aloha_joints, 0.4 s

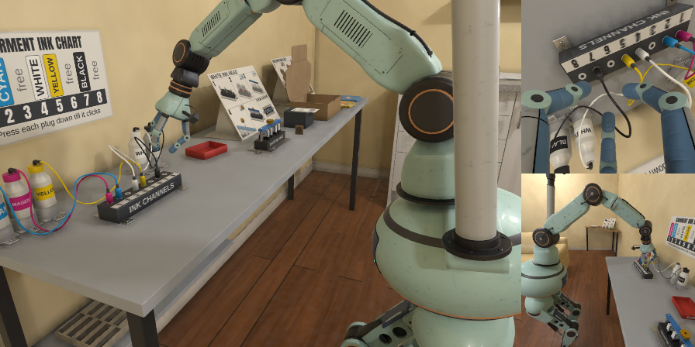R joints 7 36 78 27 42 -67, 646 -13 138, 32 25 -91, 67 62 41, 41, tips 0 -31 146, 23 15 146, -24 14 146. Torso joints 247. Base. Camera -29 779 431, 40 -84 -36, -91 -42 -2
[0.131, 0.632, 1.366, 0.474, 0.736, -1.178, 0.29, 0.000, -0.031, 0.146, 0.023, 0.015, 0.146, -0.024, 0.014, 0.146, 0.247, 0.000, 0.000, 0.000]

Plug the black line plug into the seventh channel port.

[0.218, 0.418, 1.763, 1.070, 0.604, -1.738, 0.41, 0.000, -0.037, 0.146, 0.031, 0.019, 0.147, -0.032, 0.018, 0.146, 0.247, 0.000, 0.000, 0.000]
